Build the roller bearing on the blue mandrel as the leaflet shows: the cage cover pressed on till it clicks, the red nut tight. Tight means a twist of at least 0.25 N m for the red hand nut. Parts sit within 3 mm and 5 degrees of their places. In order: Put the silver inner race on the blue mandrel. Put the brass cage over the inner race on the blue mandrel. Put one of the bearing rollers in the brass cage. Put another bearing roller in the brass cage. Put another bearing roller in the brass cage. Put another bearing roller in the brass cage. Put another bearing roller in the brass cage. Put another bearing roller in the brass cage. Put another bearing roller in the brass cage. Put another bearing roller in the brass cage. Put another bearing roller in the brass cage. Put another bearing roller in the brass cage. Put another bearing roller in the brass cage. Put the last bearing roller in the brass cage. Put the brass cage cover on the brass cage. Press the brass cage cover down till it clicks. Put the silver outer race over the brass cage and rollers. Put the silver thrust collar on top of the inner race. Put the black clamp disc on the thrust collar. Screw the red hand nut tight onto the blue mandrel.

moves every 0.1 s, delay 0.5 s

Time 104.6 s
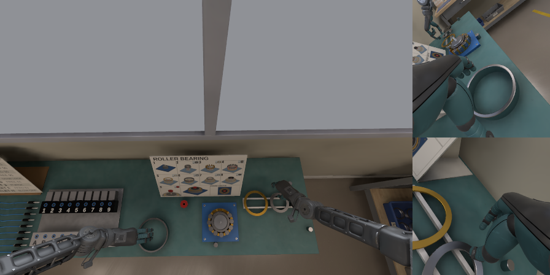C569 R599745273500600500459501591023t515521624i515573625m506543574r490540566e629615222 L424733219500600500400500498096t515530613i521377613m504377614r487376611e369603204 E500569

hold
hold
hold
R499505499t500504500i500495500
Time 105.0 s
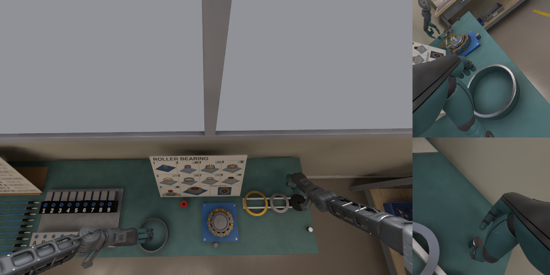C569 R615747281500600500472501596023t515521624i515573625m506543574r490541566e627616226 L424733219500600500400500498096t515530613i521377613m504377614r487376611e369603204 E500569

R499509498
R498511498i500495500
R500509500t499503500i500495500
R500506500t499503500i500495500
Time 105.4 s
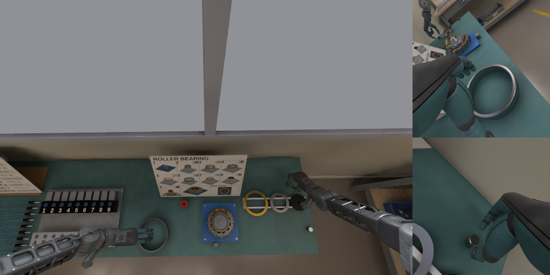C569 R616747281500600500472500596023t515521624i515573625m506543574r490541566e626616227 L424733219500600500400500498096t515530613i521377613m504377614r487376611e369603204 E500569

Rt500503500i500495500
Rt500503500i500495500
Rt500503500i500494500
Rt500504500i500496500
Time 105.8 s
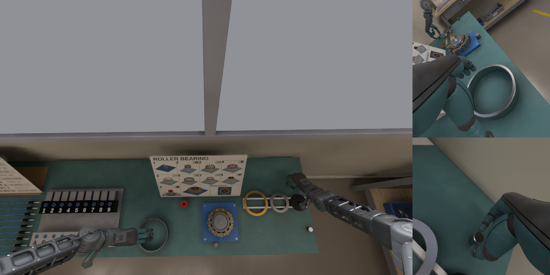C569 R616751281500600500472501596016t515525624i515567626m506543574r490541566e623619228 L424733219500600500400500498096t515530613i521377613m504377614r487376611e369603204 E500569

Rt500503499i501495498
Rt501509497i502489496m500500498r500500498
R499499500500499500500t502516495i503484494m500500497r500500497
R494490498500493501500t502517495i503484494m500500497
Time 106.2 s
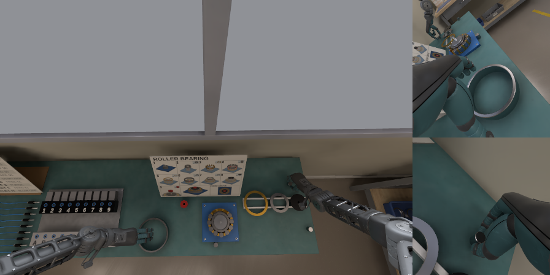C569 R616752281500600500472500596010t515528624i515562626m506543574r490541566e623620228 L424733219500600500400500498096t515530613i521377613m504377614r487376611e369603204 E500569

R485481495500486501500m500500497r500500497
R467479487500479500500m500500497r500500497e517479501
R447484480500475500500t502517495m500500497e512485499
R433489475500473500500m500500497r500501497e506493498
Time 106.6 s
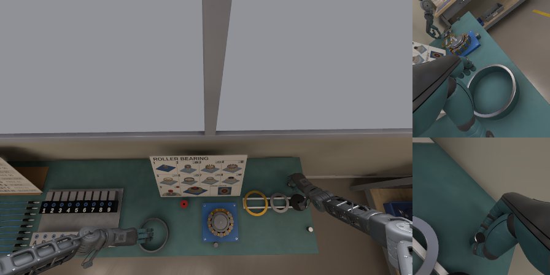C569 R615752281501600500472501596009t515529624i516560625m506544573r490541564e623620228 L424733219500600500400500498096t515530613i521377613m504377614r487376611e369603204 E500569

R432492474500473500500
R432494474500474501500m500500497r500501497
R432495474500474501500
R431495474500476501500m500500497r500501498
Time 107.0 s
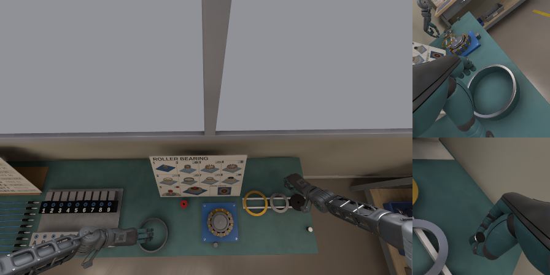C569 R603745276500600500448500586008t515529624i517560625m506544569r490541560e628613228 L424733219500600500400500498096t515530613i521377613m504377614r487376611e369603204 E500569

R432495475499480500500
R441496477499488500500
R452496481m500501499e487525462
R460496483e485523463
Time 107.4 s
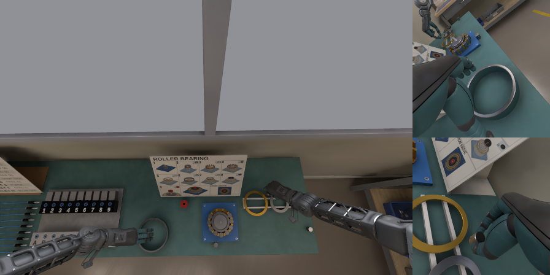C569 R577742266500600500421500561008t515529624i517560625m507544566r490542557e628614227 L424733219500600500400500498096t515530613i521377613m504377614r487376611e369603204 E500569

R455496484e479524463
R445496480500500501500e470527460
R447496479e469524464
R460496485e475517474
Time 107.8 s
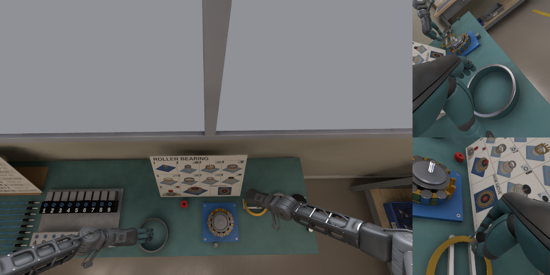C569 R553740257500600500411501545008t515529624i517560625m507544564r490543556e623623217 L424733219500600500400500498096t515530613i521377613m504377614r487376611e369603204 E500569

R479498493e485509486
R491499497e493504494
Re499501499
hold
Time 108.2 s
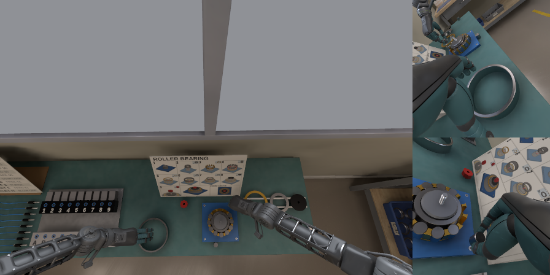C569 R533739249500600500411500545009t515529624i517560625m507545563r490543556e613632203 L424733219500600500400500498096t515530613i521377613m504377614r487376611e369603204 E500569

Rt503517495r500501500
R500500500
R501502499
R501503499
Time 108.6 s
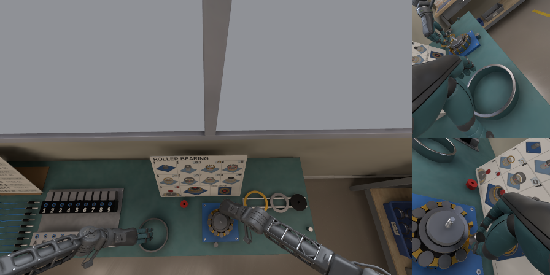C569 R528738247500600500411500545009t515529624i517560625m507545563r490543556e609635199 L424733219500600500400500498096t515530613i521377613m504377614r487376611e369603204 E500569

R501504499
R499505499
R498506498
R497505498
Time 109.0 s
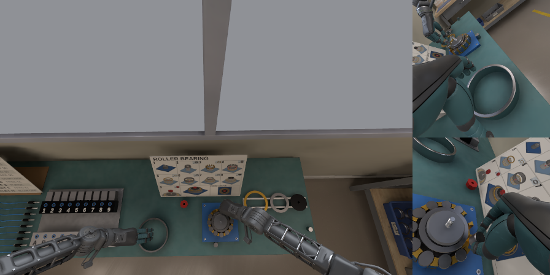C569 R528738247500600500411500545009t516529624i517560625m507545563r490543556e609635199 L424733219500600500400500498096t515530613i521377613m504377614r487376611e369603204 E500569

R499505499
R500504499
hold
hold
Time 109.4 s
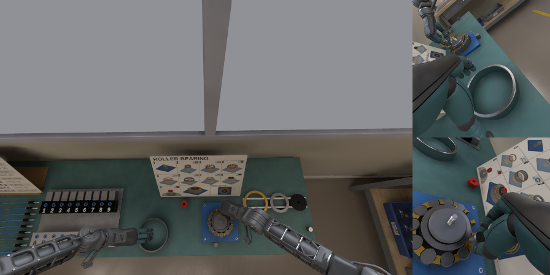C569 R528741247500600500411500545009t516529624i517560625m507545563r490544556e608635200 L424733219500600500400500498096t515530613i521377613m504377614r487376611e369603204 E500569

Rt503516495i501486495
R500502499t502508498i501493498
R500504499t500499500i501500500
Rt500497500i501502500
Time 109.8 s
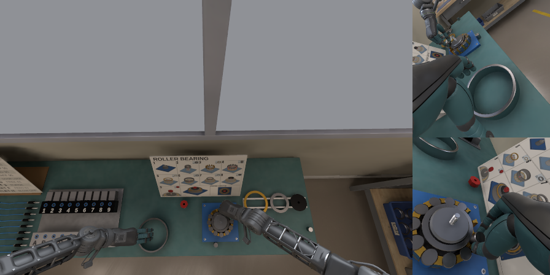C569 R528742247500600500411500545009t515529624i517560625m507545563r490544556e607636200 L424733219500600500400500498096t515530613i521377613m504377614r487376611e369603204 E500569

R501500499500501500500t500495500i500504500
R508494498500507500500t500491500i499511500m500499503r500499503
R520490496500513500500t500494500m500499507r500498506
R541492491500519500500m500498507r500497507
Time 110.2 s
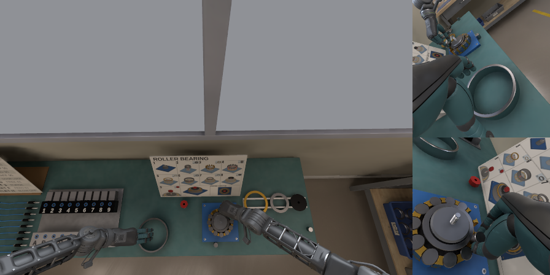C569 R528743247500600500411500545010t515529624i516562626m507545563r490544556e607636200 L424733219500600500400500498096t515530613i521377613m504377614r487376611e369603204 E500569

R559498489500522500500i499502500m500500506r500498506
R569502486500523499500m500500504r500499504
R569503486500523499500m500501503
R569503485500521500500
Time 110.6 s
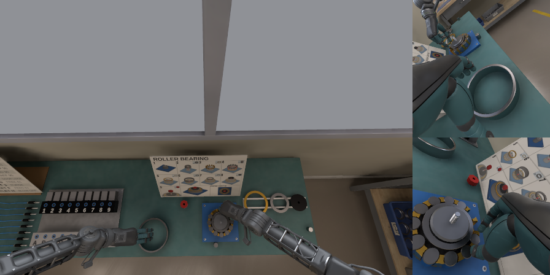C569 R531741246500600500415500553022t515521624i516571626m507544566r490542559e607635194 L424733219500600500400500498096t515530613i521377613m504377614r487376611e369603204 E500569

R570503486500518500500m500500501r500500501
R571503486501511499500
R570503486
R571503486
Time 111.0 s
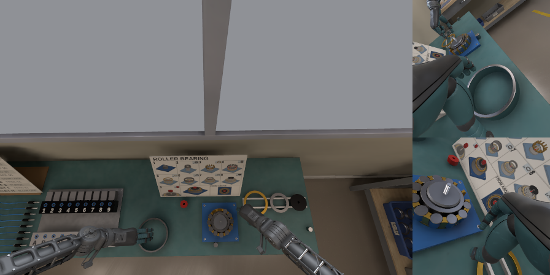C569 R556741241500600499435500576023t515520624i515573626m507543573r490540565e612627177 L424733219500600500400500498096t515530613i521377613m504377614r487376611e369603204 E500569

R571502487500500500500
R570503486
R569504486
R567505486
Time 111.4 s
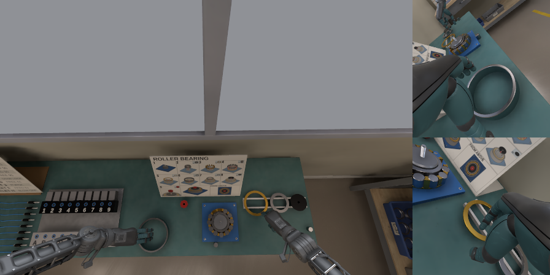C569 R584742235500600500449500586024t515520624i515573626m507543574r490540566e621618174 L424733219500600500400500498096t515530613i521377613m504377614r487376611e369603204 E500569

R563506487
R546509491
R527512495
R510509497
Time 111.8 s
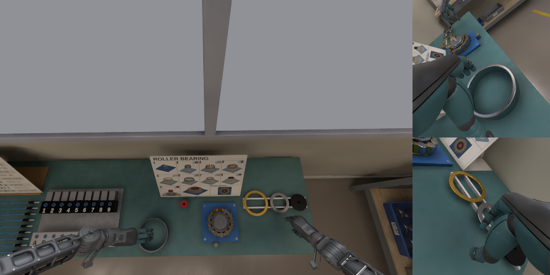C569 R612743230500600500449500586024t515520624i515573626m507543574r490540566e631610184 L424733219500600500400500498096t515530613i521377613m504377614r487376611e369603204 E500569

R503504499
hold
hold
hold
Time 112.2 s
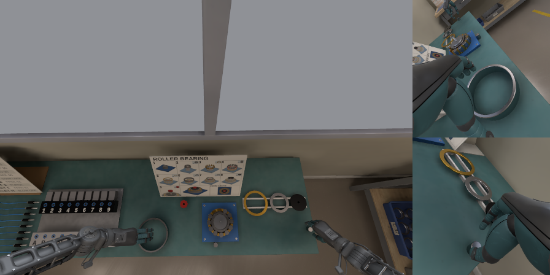C569 R631746226500600500449500586024t515520624i515573626m507543574r490540566e631613190 L424733219500600500400500498096t515530613i521377613m504377614r487376611e369603204 E500569

R501505501t500504501i500494500
R502510502
R500512502i500494500
R499509500t500505500i500494500
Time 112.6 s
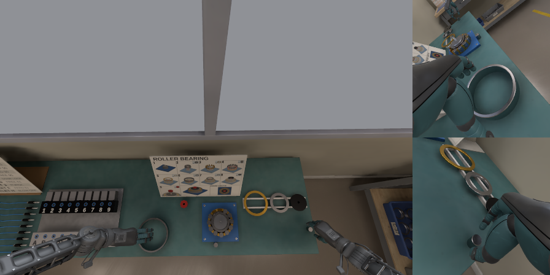C569 R632747226500600500449500586024t515520624i515573626m507543574r490540566e630614191 L424733219500600500400500498096t515530613i521377613m504377614r487376611e369603204 E500569

R500505500t499506500i500494500
Rt500506500i501494500
Rt500506500i501493500
Rt500503499i500496499
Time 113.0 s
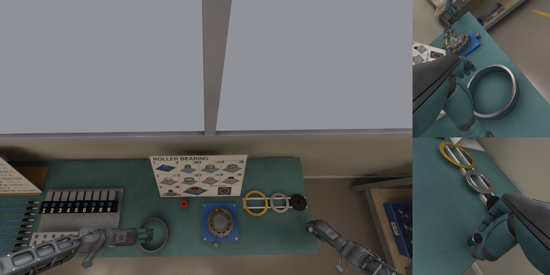C569 R632750226500600500449500586017t515524625i515568626m507543574r490540566e628617192 L424733219500600500400500498096t515530613i521377613m504377614r487376611e369603204 E500569

Rt501509497i501490496m500500499r500500498
Rt501516495i502484494m500500497r500500497
Rt502519494i503483494
R500498500m500500497r500500497
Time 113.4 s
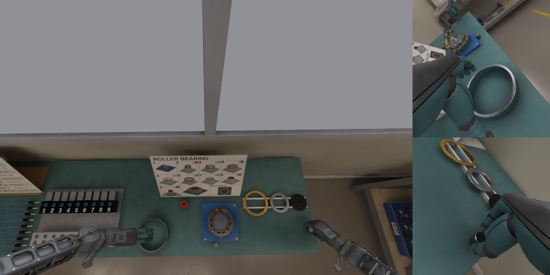C569 R632751226500600500449500586010t515528625i516562626m507543574r490540566e627619193 L424733219500600500400500498096t515530613i521377613m504377614r487376611e369603204 E500569

R499487500m500500497r500500497
R495475501m500500497
R480465504m500500497r500500497
R459463508
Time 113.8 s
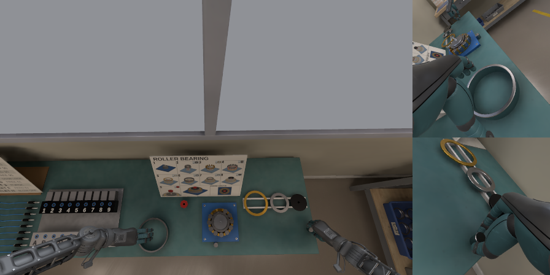C569 R632751226500600500449500586008t515529624i515561625m507544571r490540564e627619193 L424733219500600500400500498096t515530613i521377613m504377614r487376611e369603204 E500569

R441471512m500500497r500501497
R434482514
R430492515m500500497r500501498
R429497514
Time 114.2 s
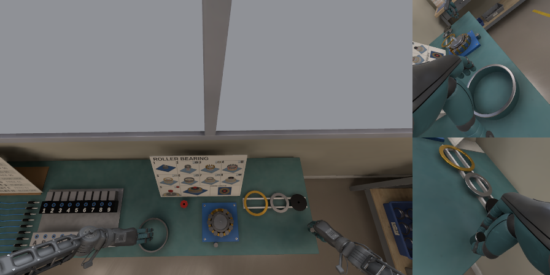C569 R629743227501600500449500586008t515530624i516561625m507544568r490540560e633609189 L424733219500600500400500498096t515530613i521377613m504377614r487376611e369603204 E500569

R429500514
R429500515500499501500m500501499r500501499
R430499515500493501500
R431499516501487500500
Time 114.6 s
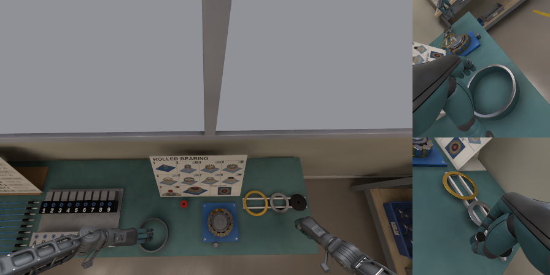C569 R604735232500600500449500586008t515530624i516561625m507544565r490541557e633605180 L424733219500600500400500498096t515530613i521377613m504377614r487376611e369603204 E500569

R431499516501481500500
R430500514500477500500
R431500515500475500500
R431501514500475501500
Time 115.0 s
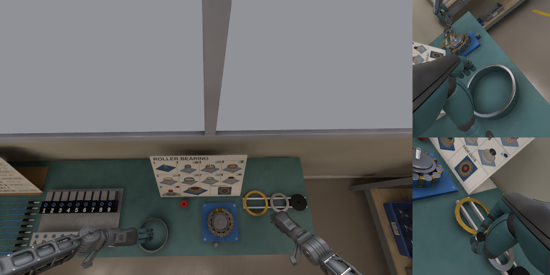C569 R576735237500600499446500584008t515530624i516561625m507545563r490542556e620616171 L424733219500600500400500498096t515530613i521377613m504377614r487376611e369603204 E500569

R432502513500475501500e484525551
R438504513500476500500
R452508509499478500500
R470510506499482500500
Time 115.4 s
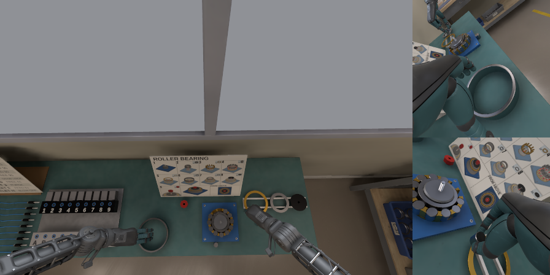C569 R549735244501600501424500565008t515530624i516561625m507545563r490542556e615626182 L424733219500600500400500498096t515530613i521377613m504377614r487376611e369603204 E500569

R488507503499489500500
hold
hold
R501500500
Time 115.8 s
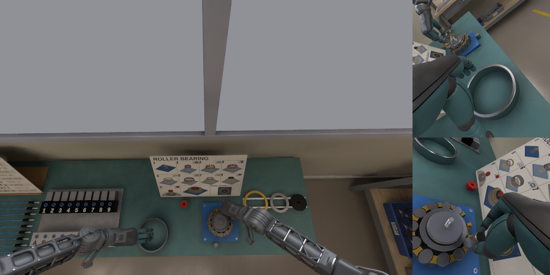C569 R524737248500600501407500537008t515530624i516561625m507545563r490542556e608636202 L424733219500600500400500498096t515530613i521377613m504377614r487376611e369603204 E500569

hold
hold
R501502500
R502504500
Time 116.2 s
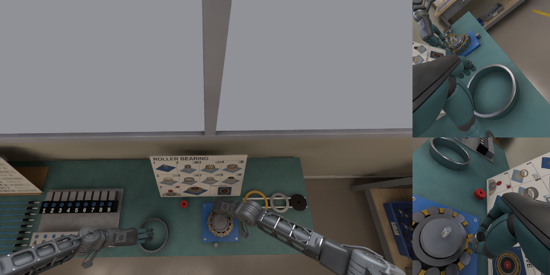C569 R521738249500600500404500527008t515530624i516561625m507545563r490542556e607636209 L424733219500600500400500498096t515530613i521377613m504377614r487376611e369603204 E500569

R501505499
R500505498
R499506497
R499505498
R499504499
